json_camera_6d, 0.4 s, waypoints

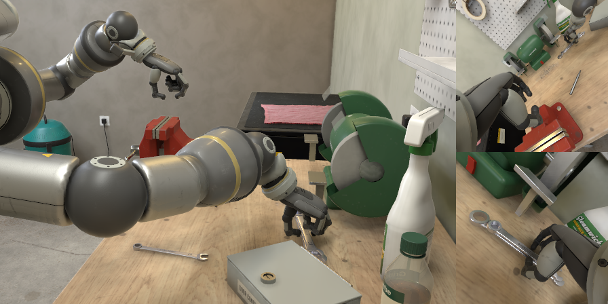R 147 159 870, 3 93 36, 100 -4 0, 10, tips 14 23 90, 16 53 92, 6 37 54, -8 36 48, -18 35 43. L -136 -124 1111, 9 95 29, -99 5 15, 12, tips 14 -22 90, 14 -57 92, 5 -36 62, -8 -34 56, -17 -33 50. Camera 419, 1 -95 -30
{"right": {"position": [0.147, 0.159, 0.870], "rotation": [-0.011, -0.356, 0.934, 0.999, -0.035, -0.002], "gripper": 0.010, "thumb": [0.014, 0.023, 0.090], "index": [0.016, 0.053, 0.092], "middle": [0.006, 0.037, 0.054], "ring": [-0.008, 0.036, 0.048], "little": [-0.018, 0.035, 0.043]}, "left": {"position": [-0.136, -0.124, 1.111], "rotation": [-0.129, 0.305, -0.944, -0.987, 0.049, 0.151], "gripper": 0.012, "thumb": [0.014, -0.022, 0.090], "index": [0.014, -0.057, 0.092], "middle": [0.005, -0.036, 0.062], "ring": [-0.008, -0.034, 0.056], "little": [-0.017, -0.033, 0.050]}}

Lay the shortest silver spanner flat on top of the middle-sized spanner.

{"right": {"position": [0.147, 0.156, 0.869], "rotation": [-0.011, -0.356, 0.934, 0.999, -0.036, -0.002], "gripper": 0.012, "thumb": [0.014, 0.021, 0.090], "index": [0.015, 0.057, 0.092], "middle": [0.006, 0.036, 0.061], "ring": [-0.008, 0.034, 0.054], "little": [-0.017, 0.032, 0.048]}, "left": {"position": [-0.136, -0.124, 1.111], "rotation": [-0.129, 0.305, -0.944, -0.987, 0.049, 0.151], "gripper": 0.012, "thumb": [0.014, -0.022, 0.090], "index": [0.015, -0.057, 0.091], "middle": [0.005, -0.036, 0.062], "ring": [-0.008, -0.034, 0.056], "little": [-0.018, -0.033, 0.049]}}
